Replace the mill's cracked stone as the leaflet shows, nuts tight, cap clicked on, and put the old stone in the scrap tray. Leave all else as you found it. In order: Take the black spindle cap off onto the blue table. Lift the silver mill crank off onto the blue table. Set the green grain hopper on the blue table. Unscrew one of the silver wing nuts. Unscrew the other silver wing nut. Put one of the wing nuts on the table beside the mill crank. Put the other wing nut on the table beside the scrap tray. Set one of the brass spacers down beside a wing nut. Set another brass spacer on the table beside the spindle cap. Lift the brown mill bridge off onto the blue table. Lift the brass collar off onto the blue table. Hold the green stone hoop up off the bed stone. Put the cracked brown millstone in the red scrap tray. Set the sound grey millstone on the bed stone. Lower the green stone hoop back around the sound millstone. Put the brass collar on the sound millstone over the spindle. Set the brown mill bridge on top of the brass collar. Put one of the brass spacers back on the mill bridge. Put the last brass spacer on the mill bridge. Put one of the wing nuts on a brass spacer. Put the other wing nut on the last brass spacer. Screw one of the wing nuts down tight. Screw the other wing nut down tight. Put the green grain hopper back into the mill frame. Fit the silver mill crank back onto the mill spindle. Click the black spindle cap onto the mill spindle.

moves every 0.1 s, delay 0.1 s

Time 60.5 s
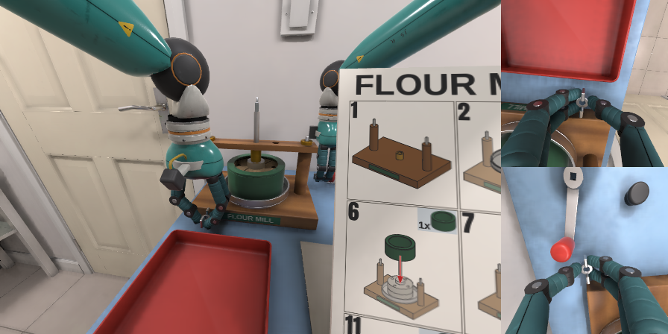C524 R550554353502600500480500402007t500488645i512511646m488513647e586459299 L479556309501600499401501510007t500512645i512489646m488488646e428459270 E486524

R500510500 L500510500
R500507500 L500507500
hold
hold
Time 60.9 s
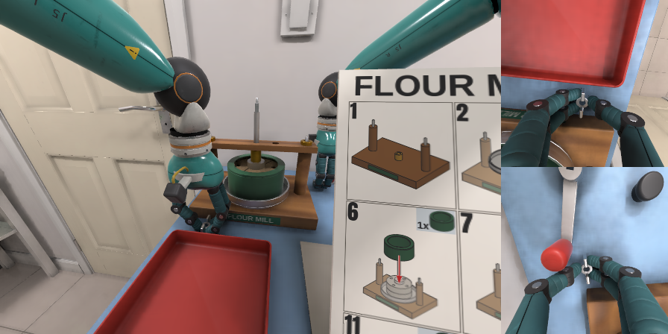C524 R550557353502600501481501402007t500488645i512510646m488513647e585461300 L479559310500600500400500510007t500512645i512489646m488487646e429461271 E486524

R501500500t500506497i500496498m500494498 L500502500t500494498i500504499m500506498
R501499500t500501500i500501500m500500501 L499501500t500501500i500501500m500501500
Rt500499500i500502500m500502500 Lt500502500i500499500m500499500
R501499500t500498500i500503500m500503500 Lt500503500i500497500m500497500
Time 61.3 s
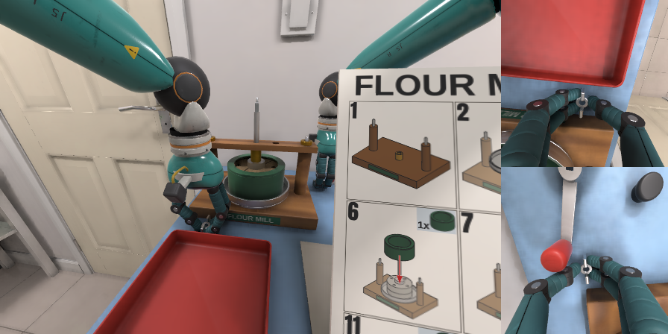C524 R550557353502600500480501402009t500486646i512512646m488514647e586460300 L479558310500600499400500510009t500514645i512488646m488487646e428460271 E486524

Rt500497500i500504500m500504500 Lt500504500i500496500m500496500
R500498501t500494499i500507500m500507500 L499499500t500507500i500492500m500493500
R500492501i500507500 L500494500t500509501i500491500m500492500
R500484500t500496500m500503500 L500488500i500494500
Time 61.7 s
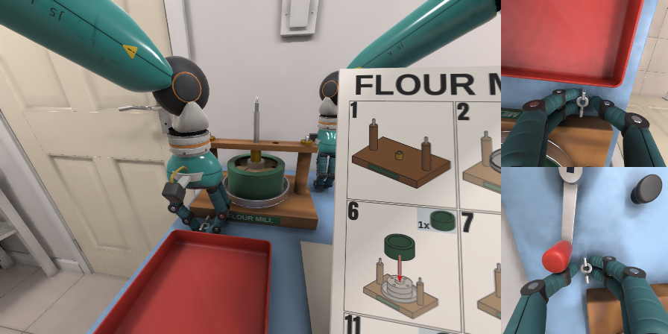C524 R551556353502600500481501402021t500481645i512518646m488520647e586459299 L479558309500600499401500510022t500520645i512481646m488481646e428460271 E486524

R499474500i500502500 L500483500t500503500i500498500m500498500
R500465500 L500482500
R500456499 L500484500t500499500
R500448499499501500500 L500490500
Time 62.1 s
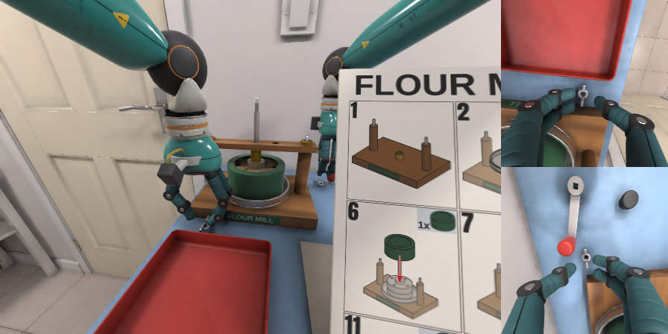C524 R551541353502600501481501402024t500479646i512520646m488520647e589451297 L479551310500600499401500510027t500523645i512479646m488479646e427455270 E486524

R499445498e504471490 L500495500
R500446498
R501452496 L500500500
R501462494
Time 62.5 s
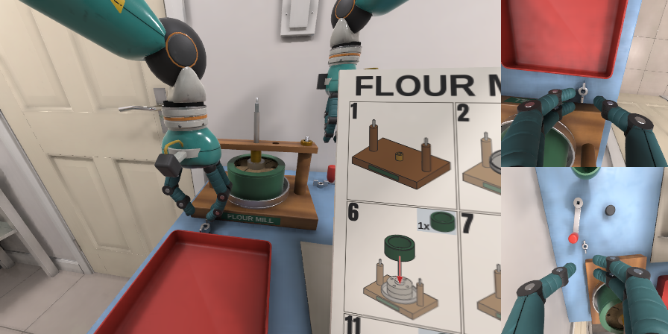C524 R551518352502600500480501402024t500479646i512520646m488520647e591440293 L479549310500600499401501510026t500522645i512479646m488479646e427455269 E486524

R502478492
R502496491
R503517490
R503533490
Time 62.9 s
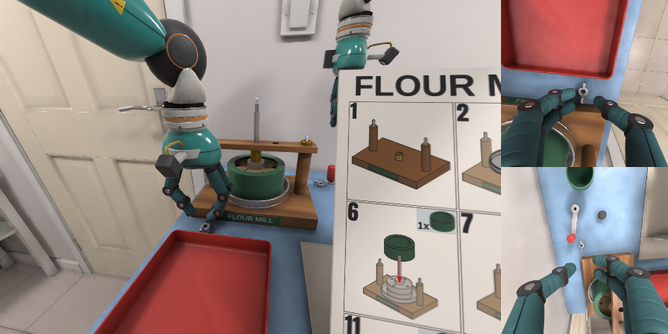C524 R551515348502600500480500402024t500479646i512520646m488520647e594438290 L479550310500600499401500510026t500522645i512479646m488479646e427455269 E486524

R502540492
R502540496
R500536498
R500530499e495510506
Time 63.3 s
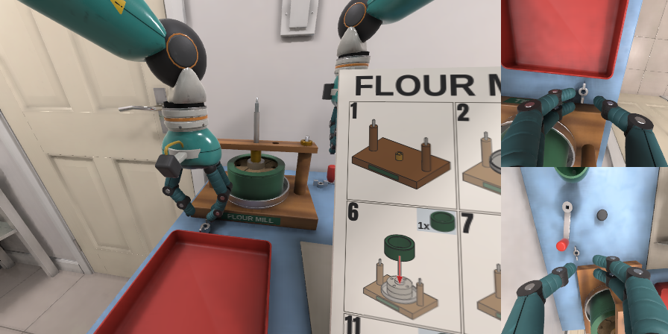C524 R552532345502600500480500402024t500479646i512520646m488520647e595444293 L479549310500600499401500510026t500522645i512479646m488479646e427455269 E486524

R500520500
R500513500
R500506500
R500502500
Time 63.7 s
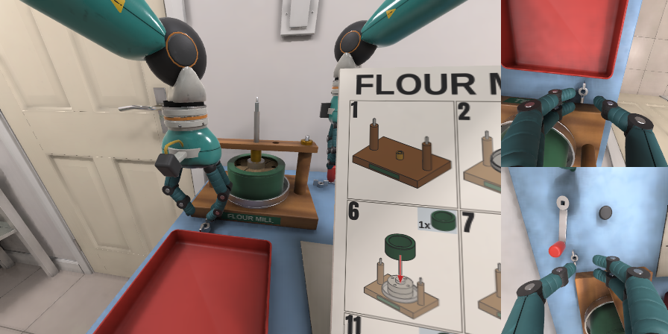C524 R552538345502600500480500402024t500479646i512520646m488520647e594446294 L479549310500600499401500510026t500522645i512479646m488479646e427454270 E486524

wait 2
Lt500503501i500498501m500498501
Lt500515504i500485504m500485504
Lt500534505i500466505m500471504
Lt500542501i500459501m500456500
Lt500537497i500462497m500460497
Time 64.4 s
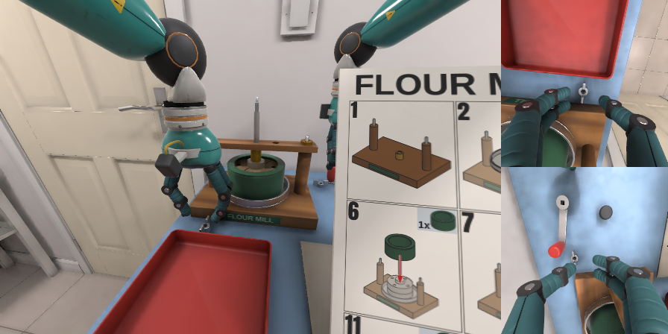C524 R552538346502600500480500402024t500479646i512520646m488520647e594446294 L479549310500600499401500510068t500544651i512457652m488460651e427454270 E486524

Li500476495
Lt500512496
Lt500505498
Lt500503499m500499499
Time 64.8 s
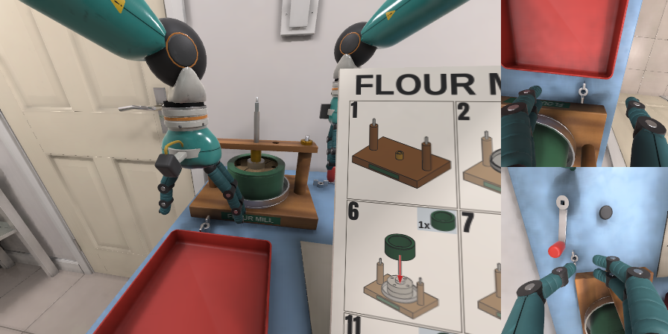C524 R552538346502600500480500402024t500479646i512520646m488520647e594446294 L479549310500600499401500510126t500573646i512427647m488427647e427454270 E486524

Rt500497501i500503501m500502500
Rt500485504i500516504m500515503
Rt500467505i500530504m500531504
Rt500453500i500545501m500545501
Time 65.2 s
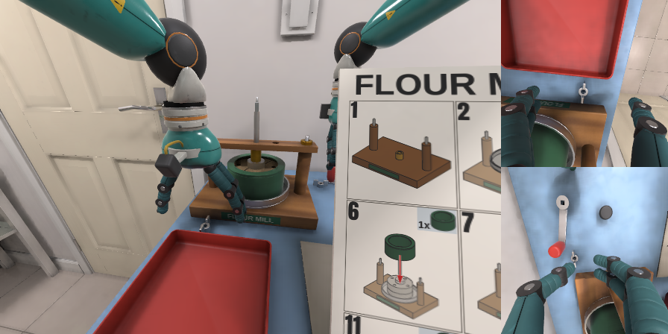C524 R552538346502600500480500402040t500471648i512528649m488528649e594446294 L479549310500600499401500510126t500576646i512427647m488426647e427454270 E486524

Ri500536498m500536498
Rt500478495i500526495m500526495
Rt500490496
hold
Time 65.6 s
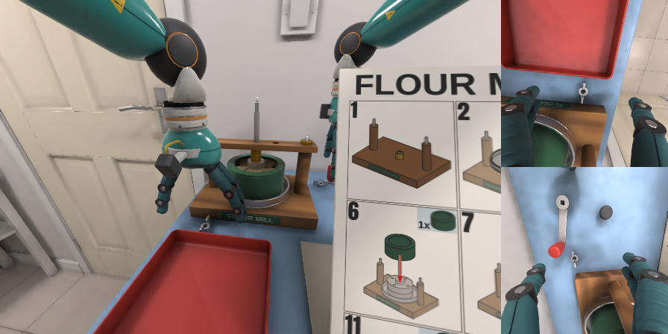C524 R552538346502600500480500402124t500429647i512570648m488570648e594446294 L479549310500600499401500510126t500576646i512427647m488426646e427454270 E486524

Ri500503499
R500497500t500511500i500492500m500492500 L500497500500501500500t500491500i500508500m500509500
R500490500t500513500i500488500m500488500 L500493501500503500500t500488500i500512500m500512500
R498482499500499500500t500512500i500488500m500489500 L500488502500506500500t500489500i500511500m500512500
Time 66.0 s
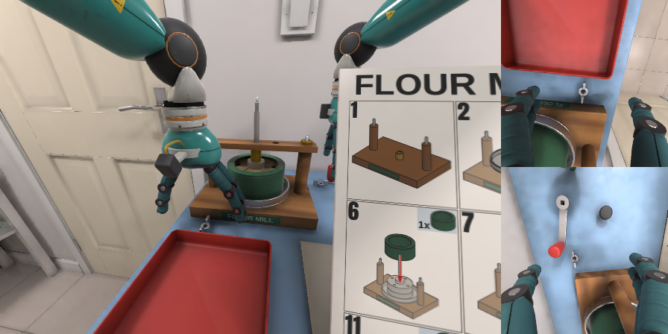C524 R552537345502600500480500402120t500432646i512569647m488569647e594446293 L479548310500600499401500511122t500571646i512431647m488431647e427454269 E486524

R496477498t500508499i500489499m500490499 L500484504500508500500t500491499i500510499m500511499
R495475497500499500500t500506500i500489500m500490500 L500483506500509500500t500493500i500511500m500511500
R493474496t500505500i500488500m500489500 L500483508500509500500t500494500i500511500m500512500
R490476495500499500500t500505500i500488499m500489500 L500483510500509500500t500494500i500512500m500512500
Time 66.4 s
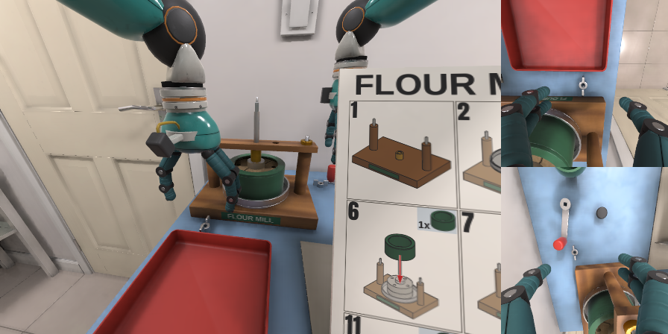C524 R551527344502600500481501402095t500443646i512554647m488555647e595441291 L479542312500600499403501523096t500559646i512445647m488446647e426451269 E486524

R487477493t500506500i500488495m500489498 L500483510500509500500t500493500i500511497m500512496
R484479492500499500500t500507499i500488489m500489493 L500484510500509500500t500492499i500511492m500512490
R483481490t500508500i500487486m500488488 L500484511500509500500t500492500i500513486m500513485
R481484490499499500500t500509497i500489489m500488486 L499485512500509500500t500491497i500512487m500511488
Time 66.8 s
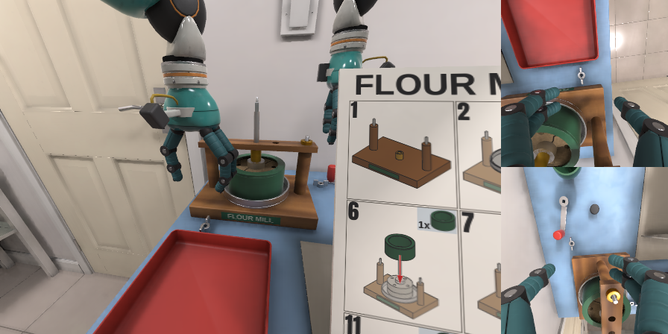C524 R545518341502600501483501402072t500450645i512537639m488541643e593436290 L479535316500600499407501536072t500551646i512460642m488462640e427450269 E486524

R479487489t500509493i500491494m500489490 L500485512500509500500t500491494i500511491m500509493
R477491488500499500500t500509490i500497498m500497495e488491501 L500486512500509500500t500491490i500503496m500503497
R477495488500499500500t500512486i500497499m500497498e487492501 L500486513500509500500t500489487i500503499m500503499
R481501489t500511490m500497499 L499486513500509500500t500489490i500502500m500502500
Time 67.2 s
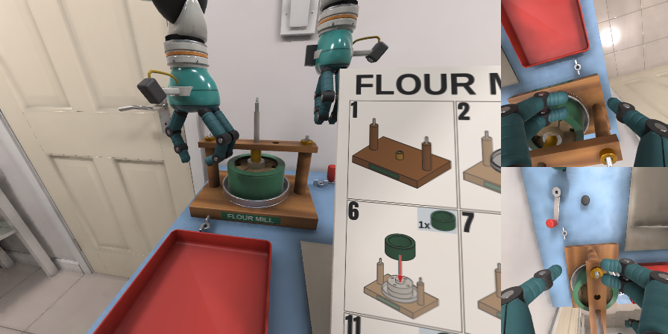C524 R535513336502600500484501401050t500462638i512528631m488530631e589433291 L479528321501600499412501548050t500539638i512471631m488472630e430449269 E486524

R487506493500499500500t500508495i500499500m500499500 L500485514501509500500t500491493
R493511496t500497505i500497499m500498499 L500487513500509500500t500501504i500502500m500502500
R497508499t500494504i500499500m500499500 L500487514500509500500t500506504i500501500m500501500
R499505500t500500498 L500487515500510500500t500500499
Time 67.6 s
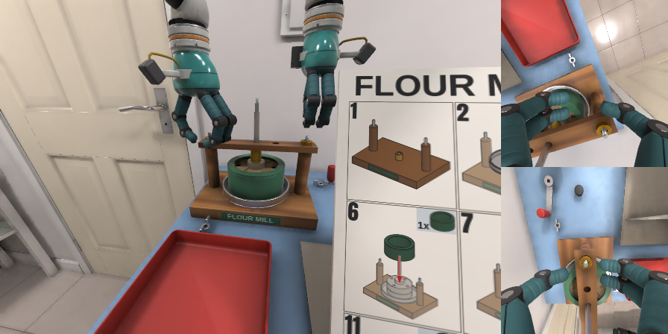C524 R530516334502600500485500401041t500468633i512526630m488528630e586434292 L478522327501600499420501560041t500531632i512473631m488474631e433450270 E486524

L500488515500510500500
Rt500504496i500501500 L500488515501509501500t500496496
Rt500502499 L499489516501509501500
Rt500503500 L500492516500509500500t500498500
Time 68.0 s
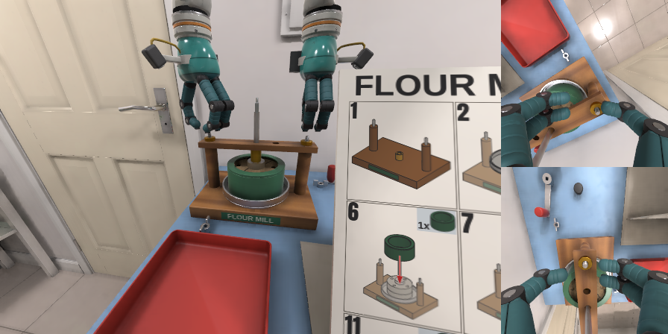C524 R530516334502600500485500401039t500470629i512526630m488527630e586434292 L478517334500600499429501570039t500530630i512474631m488474631e440451271 E486524

L500497517500508500500t500498500
L500502515501508500500
L499506509501507500500
L499507504500504500500
